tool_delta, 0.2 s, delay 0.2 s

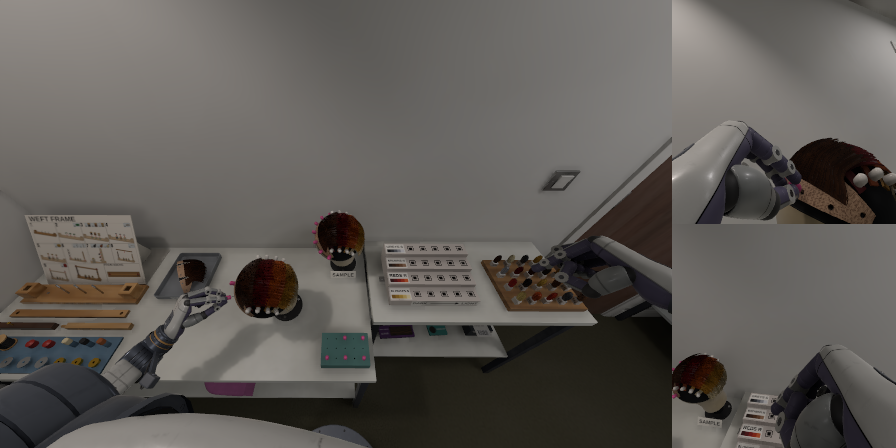R 367 336 231, -57 76 32, 18 -27 95, 0, tips 21 44 81, 18 48 125, 6 44 75, -10 40 66, -22 39 59. L -321 591 302, 80 28 52, -1 88 -47, 0, tips 15 -41 125, 24 -53 126, 6 -55 125, -10 -40 66, -21 -39 60. Base. Head 13 44. Camera 857, 0 70 72, 100 0 0

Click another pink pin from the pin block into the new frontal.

R500500500t500500500i500500500m500500500r500500500l500500500 L500501516500500500501t500492498i499505498m500503499r500500498l500499498 B500500500
